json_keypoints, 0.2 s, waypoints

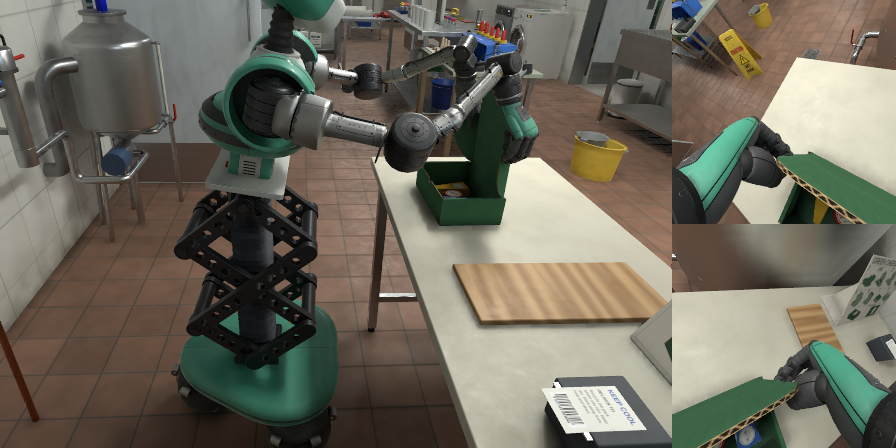R 635 -75 985, -11 28 -95, 66 -69 -28, 0, tips 15 39 124, 22 52 126, 5 54 125, -13 55 121, -27 53 109. L 610 197 981, -4 -30 -95, -50 -82 28, 0, tips 15 -38 124, 21 -51 126, 4 -54 125, -12 -57 120, -28 -52 109. Base. Camera 158 -1189 1402, 4 87 -49, 100 -2 3
{"right": {"points": [647.6, -109.4, 1099.3, 628.0, -68.4, 987.8, 641.3, -82.2, 982.2], "thumb": [15.2, 38.9, 124.2], "index": [21.5, 51.7, 125.5], "middle": [4.5, 54.4, 124.9], "ring": [-12.7, 55.2, 121.3], "little": [-27.3, 52.8, 108.8]}, "left": {"points": [614.3, 233.2, 1095.7, 604.6, 188.8, 984.2, 614.5, 205.3, 978.6], "thumb": [15.3, -38.1, 123.8], "index": [21.4, -51.1, 125.5], "middle": [3.9, -54.0, 125.2], "ring": [-12.1, -57.1, 120.3], "little": [-27.6, -52.5, 109.5]}, "base": [0.0, 0.0, 0.000]}

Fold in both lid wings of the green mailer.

{"right": {"points": [633.1, -110.0, 1097.4, 622.5, -64.2, 986.5, 633.4, -79.9, 980.8], "thumb": [17.7, 60.6, 115.6], "index": [20.0, 39.9, 120.4], "middle": [4.7, 48.8, 122.3], "ring": [-12.3, 52.0, 120.0], "little": [-26.8, 51.4, 108.3]}, "left": {"points": [599.2, 231.2, 1092.7, 599.3, 184.2, 981.9, 606.5, 202.0, 976.2], "thumb": [17.3, -58.4, 115.7], "index": [20.1, -40.6, 121.2], "middle": [4.5, -49.2, 122.1], "ring": [-12.1, -56.9, 120.2], "little": [-26.3, -50.9, 108.6]}}
